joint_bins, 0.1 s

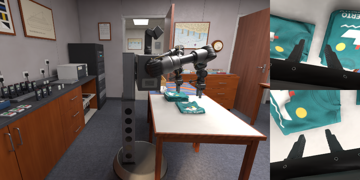R joints 107 -2 -119 86 -62 19 4, 529 -14 120, 0 0 -100, 10 100 0, 51. L joints 110 11 -112 133 -65 1 22, 376 105 134, 5 0 -100, 10 100 0, 50. Torso joints 695. Base. Camera -115 -1183 509, 5 96 -27, 100 -5 0

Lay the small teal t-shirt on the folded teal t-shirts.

124 124 127 124 129 127 128 117 123 120 127 123 128 124 131 116 128 128 128 128
